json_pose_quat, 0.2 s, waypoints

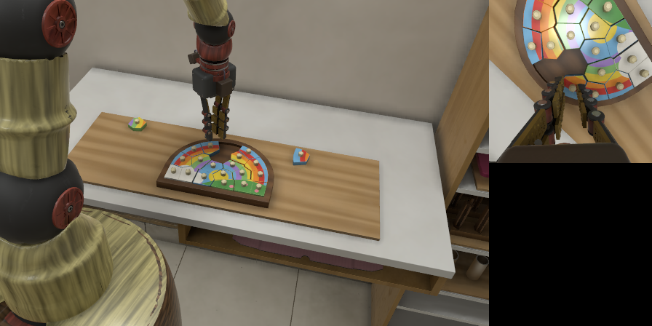R 570 12 89, 0 -1 -100, -91 42 0, 19. Base. Camera -235 -397 792, 69 28 -67, 42 -91 5
{"arm": {"position": [0.570, 0.012, 0.089], "rotation": [0.003, 0.537, -0.844, 0.003], "gripper": 0.019}, "base": [0.000, 0.000, 0.000]}

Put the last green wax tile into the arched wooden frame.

{"arm": {"position": [0.572, 0.068, 0.088], "rotation": [0.006, 0.570, -0.822, -0.001], "gripper": 0.028}}
